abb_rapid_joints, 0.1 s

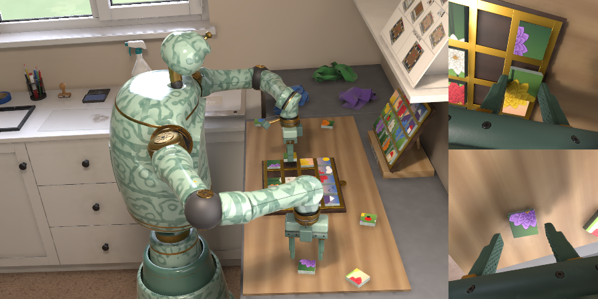R joints 109 72 -110 108 -119 96 -76, 444 -394 61, -1 -1 -100, 99 -13 -1, 64. L joints 84 38 -79 116 120 -117 116, 430 135 66, 0 -1 -100, 0 100 -1, 46. Torso joints 292. Base. Camera 351 -1604 1099, -8 86 -50, 100 4 -8
T_ROB_R: MoveAbsJ [109.5,72.5,-109.9,108.1,-119.5,96.2,-76.4], vmax, fine, tool0;
T_ROB_R: g_MoveTo 63.8;
T_ROB_L: MoveAbsJ [84.2,37.7,-79.4,115.7,119.5,-117.4,115.7], vmax, fine, tool0;
T_ROB_L: g_MoveTo 45.7;
Set_torso [292.2];
Set_base [0.0,0.0,0.0];

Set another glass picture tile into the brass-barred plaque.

T_ROB_R: MoveAbsJ [106.8,72.0,-110.4,107.5,-119.5,92.5,-74.9], vmax, fine, tool0;
T_ROB_L: MoveAbsJ [82.1,37.5,-79.3,115.5,117.1,-116.8,115.0], vmax, fine, tool0;
T_ROB_L: g_MoveTo 43.1;
Set_torso [291.0];
